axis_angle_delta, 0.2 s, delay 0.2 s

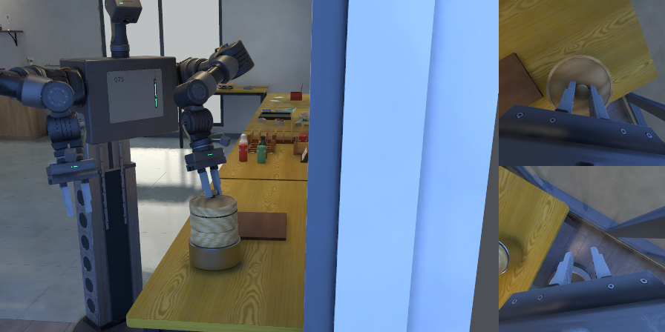R 461 -401 968, 29 -5 -95, -17 -99 0, 34. L 559 -43 952, 32 -1 -95, -3 -100 0, 25. Camera 1577 -948 1382, -67 70 -25, 72 69 0

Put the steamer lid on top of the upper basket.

right position: 0.0 0.0 0.0; rotation: 0.00 0.07 -1.00 0.1
left position: 0.0 0.0 -0.1; rotation: 0.89 0.44 -0.07 0.5; gripper: 4.4
